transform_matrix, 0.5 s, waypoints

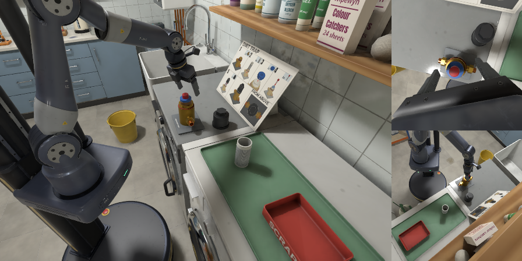R 325 435 1030, 15 27 -95, 90 -44 1, 89. Base. Camera 583 -300 1448, -23 73 -64, 96 27 -4
matrix: 0.413 0.899 0.147 0.325 0.857 -0.438 0.273 0.435 0.310 0.013 -0.951 1.030; gripper: 0.089
base: 0.000 0.000 0.000

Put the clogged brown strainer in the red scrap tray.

matrix: 0.464 0.869 0.174 0.308 0.818 -0.495 0.292 0.433 0.340 0.007 -0.940 1.029
